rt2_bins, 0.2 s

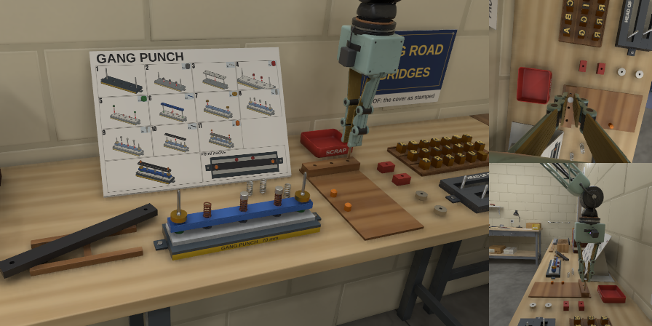R 954 44 95, 0 0 -100, -100 -1 0, 14. Camera 142 645 533, 81 -33 -48, -35 -94 6

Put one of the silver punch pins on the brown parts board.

0 128 128 123 128 128 128 255
